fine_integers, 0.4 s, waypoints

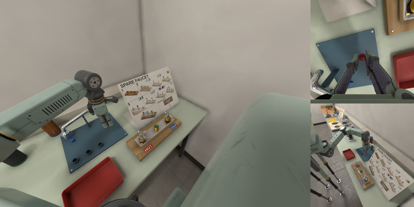R 662 -117 108, 1 0 -100, -97 23 -1, 17. Base. Camera 219 -58 535, 57 -53 -63, -68 -74 0
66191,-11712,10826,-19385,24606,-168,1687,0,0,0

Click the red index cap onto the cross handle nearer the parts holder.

52742,-18022,14035,-19442,24682,-35,920,9,-7,0
